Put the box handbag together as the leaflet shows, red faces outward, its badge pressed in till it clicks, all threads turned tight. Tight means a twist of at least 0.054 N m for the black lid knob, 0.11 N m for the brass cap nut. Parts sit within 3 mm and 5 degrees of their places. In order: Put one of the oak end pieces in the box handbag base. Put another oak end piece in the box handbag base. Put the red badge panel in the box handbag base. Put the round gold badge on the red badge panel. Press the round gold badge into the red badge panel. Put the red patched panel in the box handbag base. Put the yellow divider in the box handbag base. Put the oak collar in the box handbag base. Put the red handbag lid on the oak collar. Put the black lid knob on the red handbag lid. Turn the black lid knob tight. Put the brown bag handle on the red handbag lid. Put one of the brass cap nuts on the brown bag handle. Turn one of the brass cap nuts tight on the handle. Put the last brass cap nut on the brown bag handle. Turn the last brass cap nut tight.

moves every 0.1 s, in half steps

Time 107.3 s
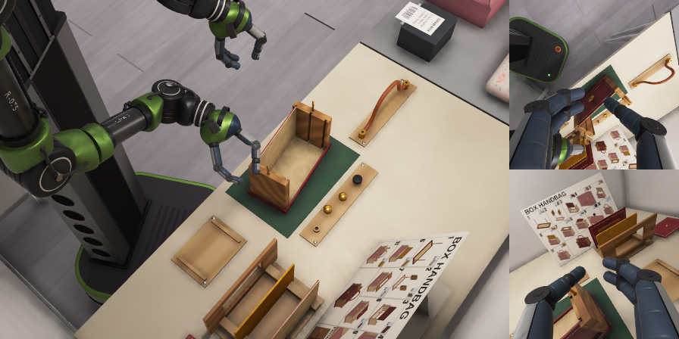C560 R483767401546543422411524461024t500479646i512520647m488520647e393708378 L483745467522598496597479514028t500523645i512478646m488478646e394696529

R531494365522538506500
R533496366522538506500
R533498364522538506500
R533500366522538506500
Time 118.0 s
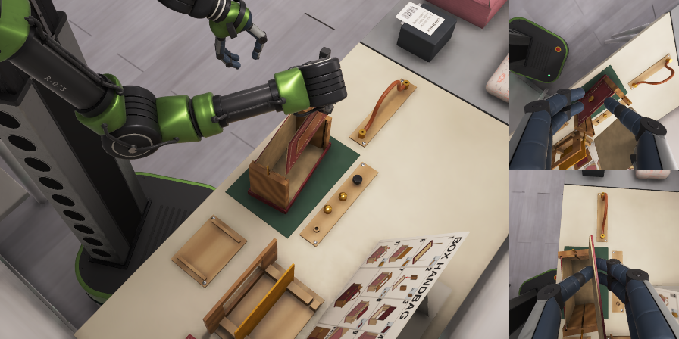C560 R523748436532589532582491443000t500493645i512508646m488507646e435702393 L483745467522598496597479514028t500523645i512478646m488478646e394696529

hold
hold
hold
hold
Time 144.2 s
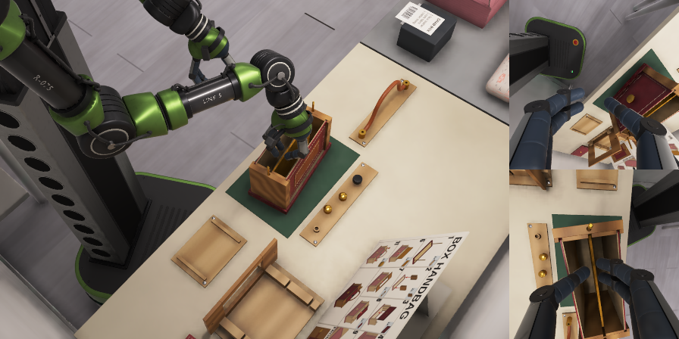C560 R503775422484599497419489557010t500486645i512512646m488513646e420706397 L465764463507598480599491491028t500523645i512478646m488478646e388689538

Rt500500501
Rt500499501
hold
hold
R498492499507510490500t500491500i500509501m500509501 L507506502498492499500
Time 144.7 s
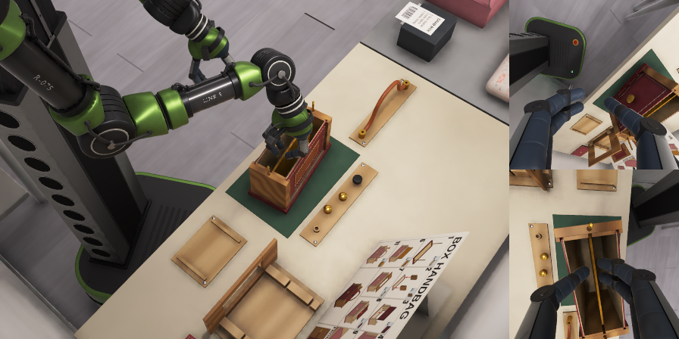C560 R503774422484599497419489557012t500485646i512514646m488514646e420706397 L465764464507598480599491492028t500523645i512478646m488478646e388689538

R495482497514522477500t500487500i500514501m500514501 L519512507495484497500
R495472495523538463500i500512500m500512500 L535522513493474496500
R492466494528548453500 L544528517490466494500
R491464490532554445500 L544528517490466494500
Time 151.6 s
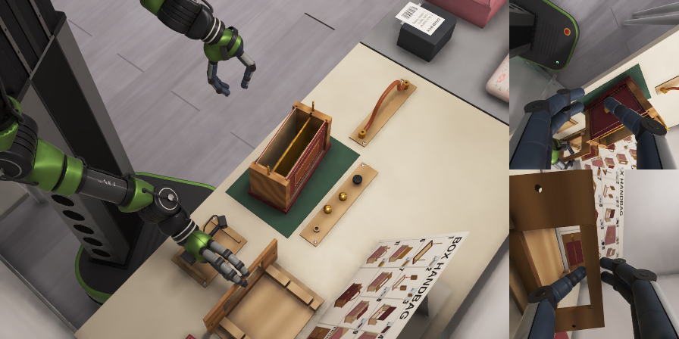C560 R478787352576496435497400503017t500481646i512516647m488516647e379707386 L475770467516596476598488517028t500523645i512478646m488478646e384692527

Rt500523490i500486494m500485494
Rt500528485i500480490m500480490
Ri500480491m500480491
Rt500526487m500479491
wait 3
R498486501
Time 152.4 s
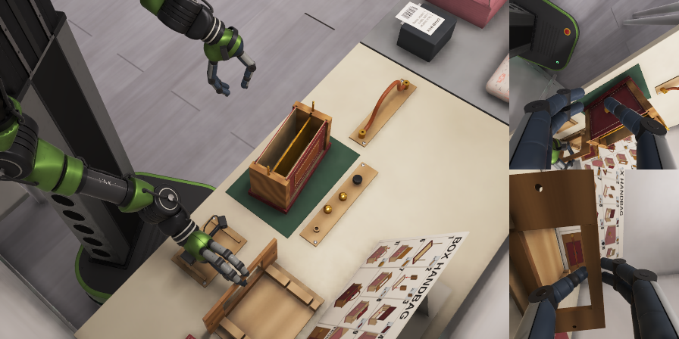C560 R478787352576496435497400503013t500484645i512515646m488515646e379707386 L475770467516596476598488517028t500523645i512478646m488478646e384692527

R498472501
R498462501
R500458500
R504450505497496503500
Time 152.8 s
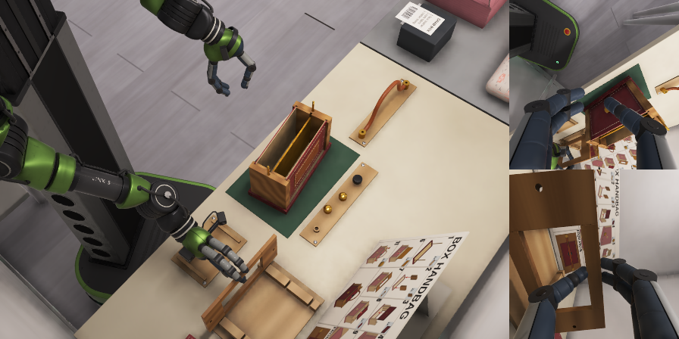C560 R478782352576496435497400503013t500484645i512515646m488515646e375705386 L475771467516596476598488517028t500523645i512478646m488478646e384692527

R511438509489492505500
R527420522476482511500
R545404533463472517500
R554396545453466524500
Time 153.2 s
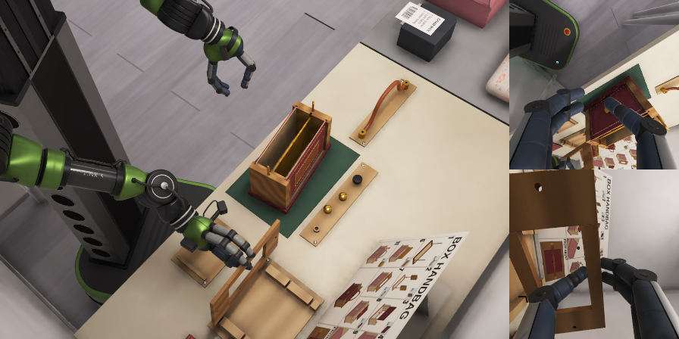C560 R483768356583493444503401517013t500484645i512515646m488515646e369704385 L475770467516596476598488517028t500523645i512478646m488478646e384692527

R558396550449462527500
R555402555448462529500
R553408556448460531500
R548418559449460533500
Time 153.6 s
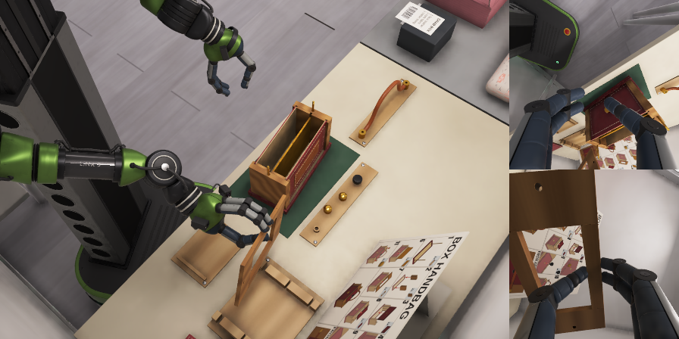C560 R492752366594495466512412545013t500484645i512515646m488515646e365702383 L475771467516596476598488517028t500523645i512478646m488478646e384692527

R544426560449460533500
R541436563450460535500
R537446565450460537500
R531456568453460538500
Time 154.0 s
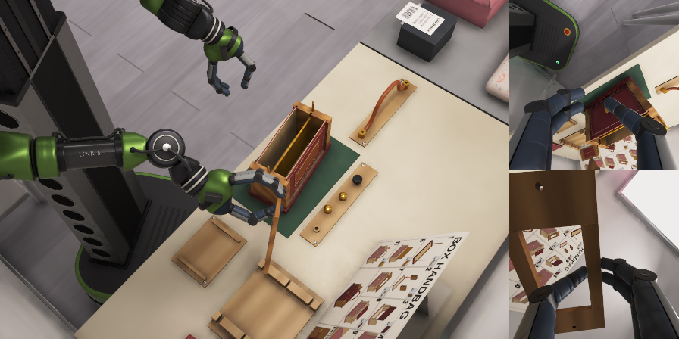C560 R498743375599506485515428568013t500484645i512515646m488515646e365702381 L475770467516596476598488517028t500523645i512478646m488478646e384692527

R528464569454460538500
R524472570455458540500t500525488i500479490m500479490
R519480569457458539500
R516490570457456539500
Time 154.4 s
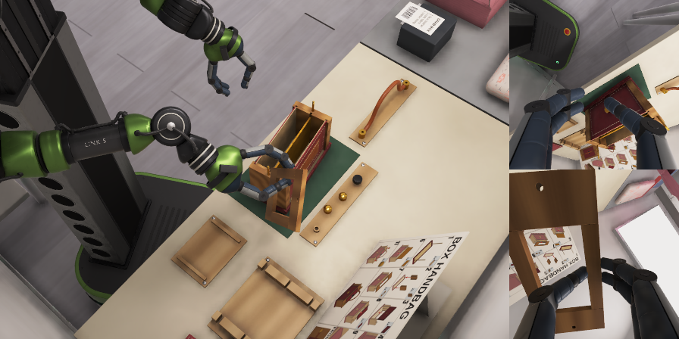C560 R503739388596529505509454588013t500484645i512515646m488515646e368703379 L475770467516596476598488517028t500523645i512478646m488478646e384692527

R513498569459456538500
R511504570459454540500
R507510571461454540500
R505516571461452540500
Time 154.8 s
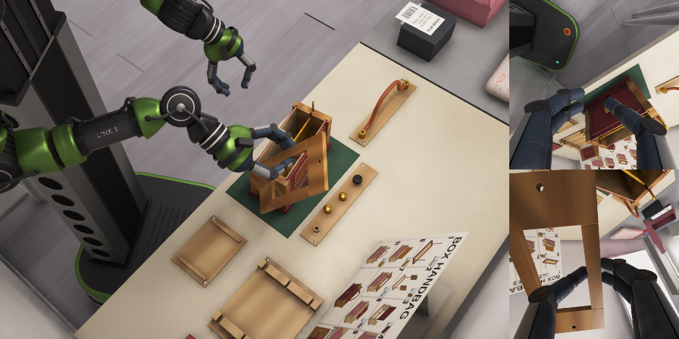C560 R504740400583552519493476597013t500484645i512515646m488515646e374705379 L475770467516596476598488517028t500523645i512478646m488478646e384692527

R501522570461452540500
R498528569461452540500
R498532569463452539500
R496536568463450539500
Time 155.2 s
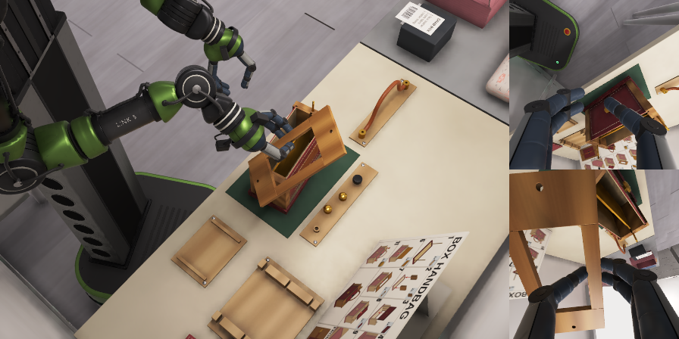C560 R504745412563574525470493595013t500484645i512515646m488515646e383707380 L475771467516596476598488517028t500523645i512478646m488478646e384692527

R494540568465450539500
R492542567466450541500
R491544565466450541500
R491546565466450541500
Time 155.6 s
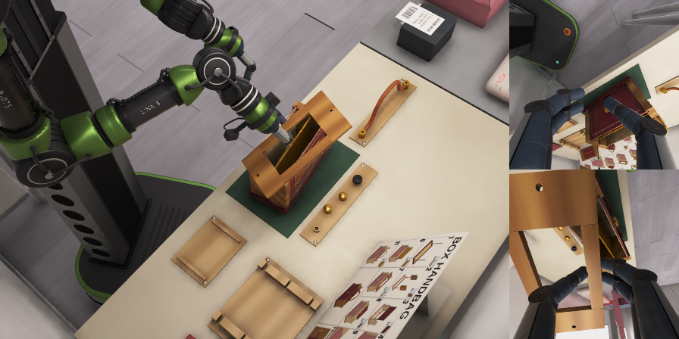C560 R502753423537590523445501584013t500484645i512515646m488515646e394709384 L475771467516596476598488517028t500523645i512478646m488478646e384692527

R491548563466450541500
R488548561468450542500
R488548560468452542500
R488544555471456537500
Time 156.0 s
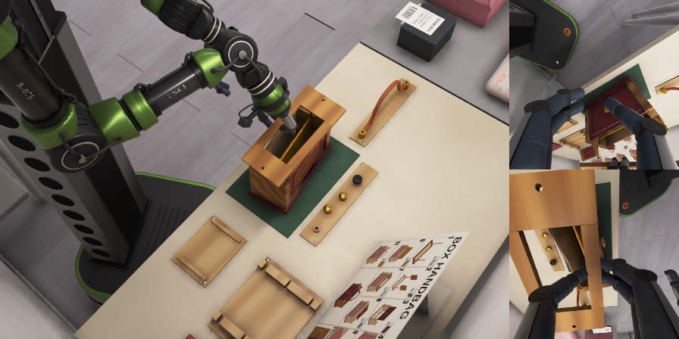C560 R500762433509599511424500565013t500484645i512515646m488515646e407709391 L475771467516596476598488517028t500523645i512478646m488478646e384692527

R490540546474462532500
R492526531483474521500
hold
hold
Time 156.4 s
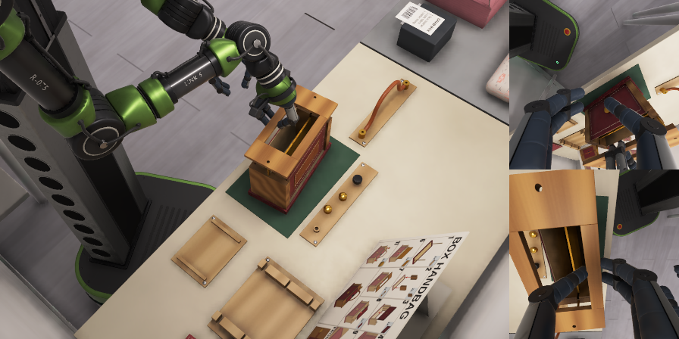C560 R499766438496600502416496554013t500484645i512515646m488515646e414707397 L475771467516596476598488517028t500523645i512478646m488478646e384692527

L498498499
hold
hold
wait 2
R498498499
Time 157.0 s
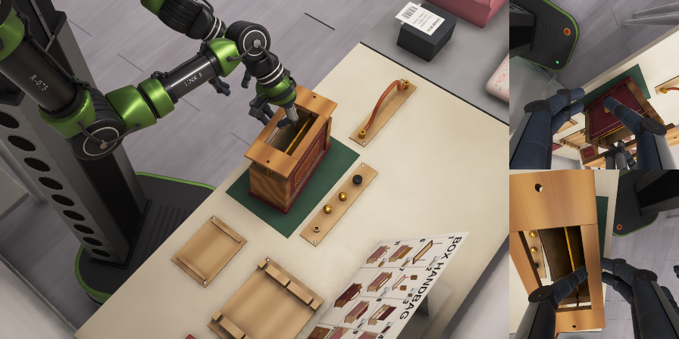C560 R499766438496600502416495554013t500484645i512515646m488515646e415707397 L475770467516596476598488517028t500523645i512478646m488478646e384692527

hold
hold
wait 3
Rt500524489i500479490m500478490
hold
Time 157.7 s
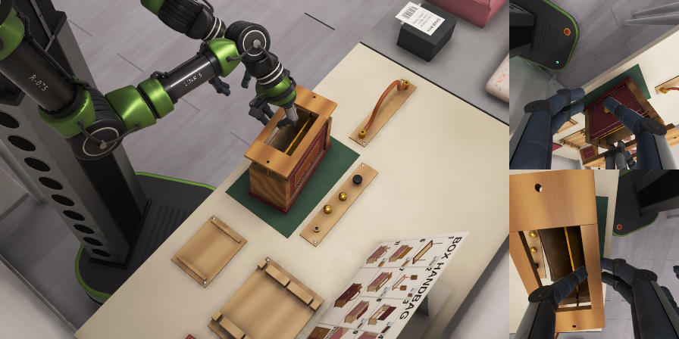C560 R498766438496600502416495554013t500484645i512515646m488515646e414707397 L475770467516596476598488517028t500523645i512478646m488478646e384692527

hold
R497502497
R497506497499500498500
R497510497
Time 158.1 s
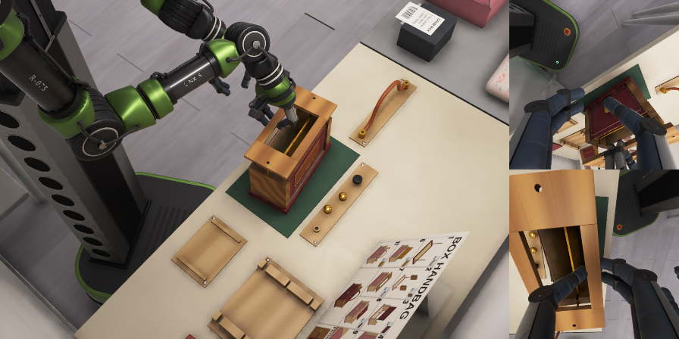C560 R498767437496600502416496554013t500484645i512515646m488515646e414707397 L475770467516596476598488517028t500523645i512478646m488478646e384692527

R497510497499498496500
R497510497
R498510499
R498510499500500500500
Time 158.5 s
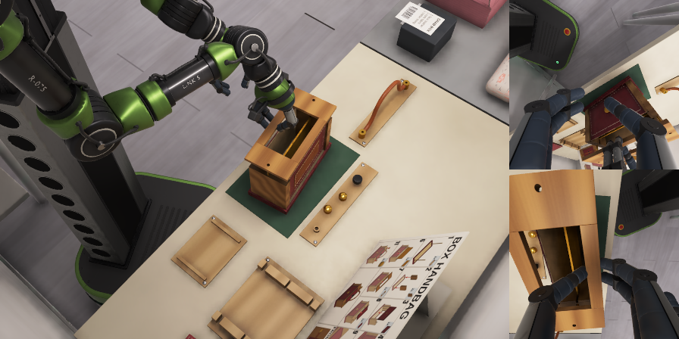C560 R498768437498600502415497553013t500484645i512515646m488515646e414708397 L475770467516596476598488517028t500523645i512478646m488478646e384692527

R498510499
R499510498
R500510500
hold
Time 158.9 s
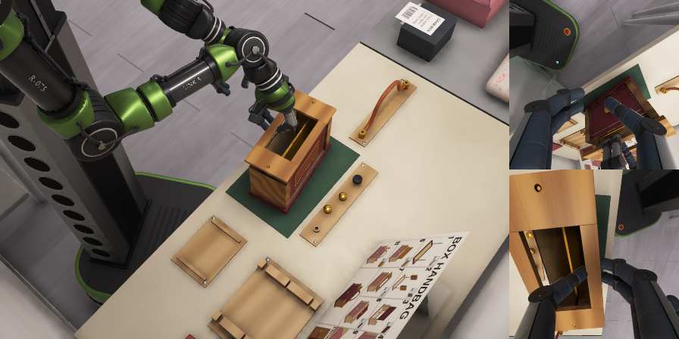C560 R498771437497600502416497553013t500484645i512515646m488515646e414707397 L475770467516596476598488517028t500523645i512478646m488478646e384692527

hold
R498500499
hold
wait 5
R498514499499500498500
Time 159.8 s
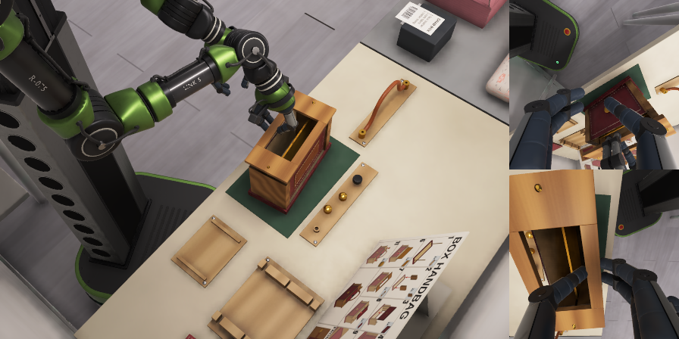C560 R498771437497600502415497553013t500484645i512515646m488515646e414707397 L475770467516596476598488517028t500523645i512478646m488478646e384692527

R498528499499502496500
R496532499
R498524501501500496500
R498518501
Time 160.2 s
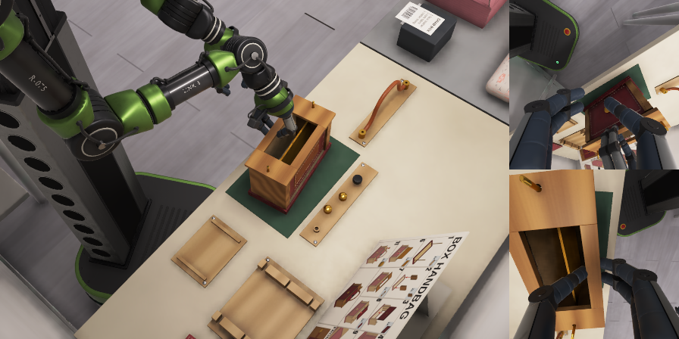C560 R498776437499600502416498554013t500484645i512515646m488515646e414707397 L475770467516596476598488517028t500523645i512478646m488478646e384692527

R498514499
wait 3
Rt500519492i500484494m500483493
Rt500507498i500494498m500494498
Rt500499500i500501500m500501500
Rt500498500i500502500m500502500
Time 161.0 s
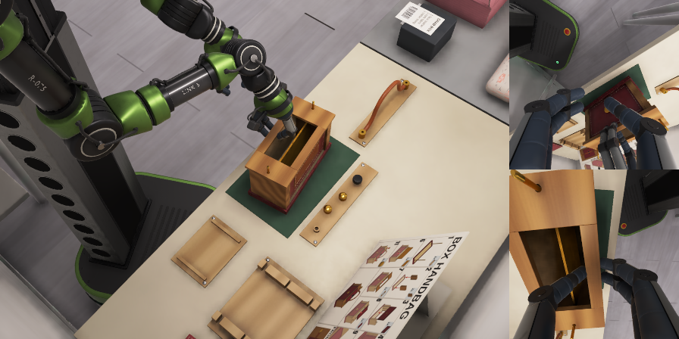C560 R498777437500600502416499553017t500482646i512516646m488516646e413708397 L475770467516596476598488517028t500523645i512478646m488478646e384692527

Rt500497500i500503500m500503500
Rt500497500i500503500m500503500
hold
Ri500502500m500503500
Rt500499500i500502500
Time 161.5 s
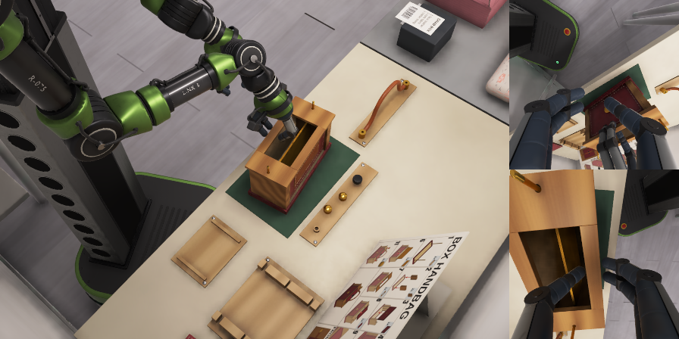C560 R498777437500600502416499554024t500479646i512520646m488520646e413708397 L475770467516596476598488517028t500523645i512478646m488478646e384692527

Rt500499500
hold
Ri500501500m500501500
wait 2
R500496500
R499482498
R499466498
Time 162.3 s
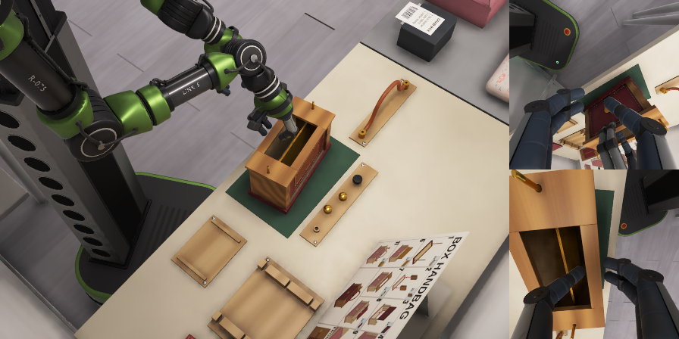C560 R498777437500600502416499553026t500478646i512521646m488522646e413708397 L475770467516596476598488517028t500523645i512478646m488478646e384692527

R498454499
R498452499
R498464499
hold
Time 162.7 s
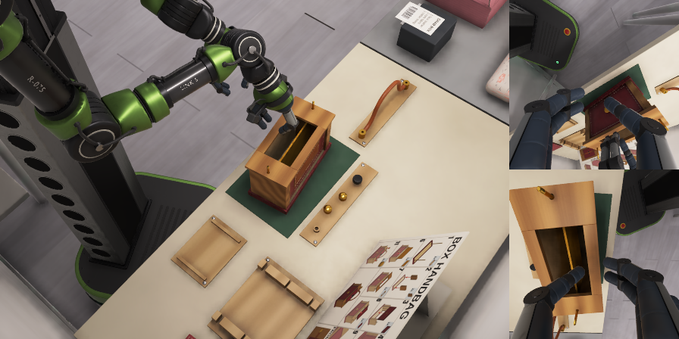C560 R498770437500600502415499553026t500478646i512521646m488522646e413708396 L475770467516596476598488517028t500523645i512478646m488478646e384692527

hold
hold
hold
R497490482508514498500t500491500i500509500m500508500
R496482464515530496500t500483500i500517500m500517500
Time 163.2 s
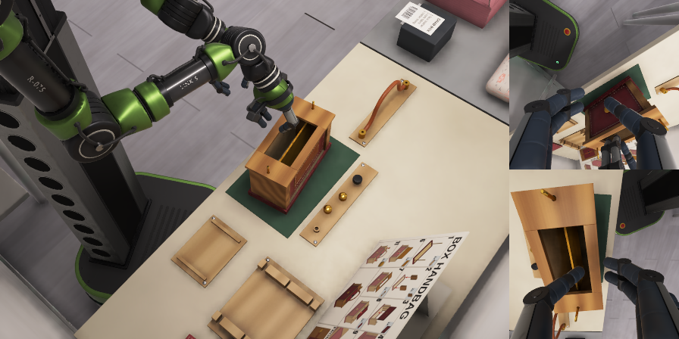C560 R498768437500600503416499555030t500476646i512523646m488523646e412708396 L475770467516596476598488517028t500523645i512478646m488478646e384692527

R493472440525550491500t500477500i500524500m500523500
R491466424530564489500t500474500i500526500m500526500
R485468409534574488500t500478500i500523500m500523500
R481472402535578490500
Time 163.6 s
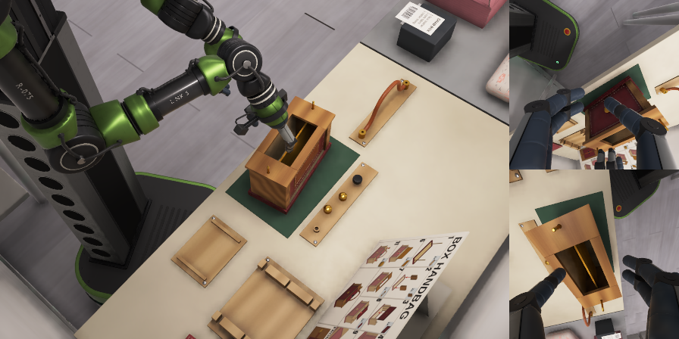C560 R497763426508598517438492578089t500446646i512552647m488552647e405709390 L475770467516596476598488517028t500523645i512478646m488478646e384692527

R475480395531580491500
R470486392528582494500
R464496387524584497500
R460504387522584498500
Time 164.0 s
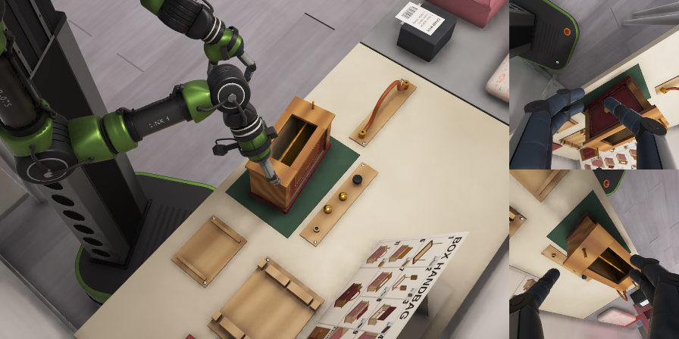C560 R493761409523594527478478595101t500440646i512559647m488559647e394709386 L475770467516596476598488517028t500523645i512478646m488478646e384692527

R457512383519584501500
R453516382517586501500
R450522381516586504500
R448528382514586504500
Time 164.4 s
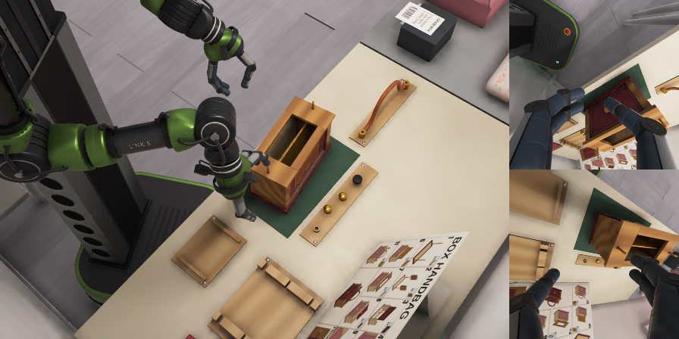C560 R487763389535591523524467591101t500440646i512559647m488559647e386708386 L475770467516596476598488517028t500523645i512478646m488478646e384692527

R446534382512586507500
R444536383510586507500
R442540383509586510500
R441544384509586510500
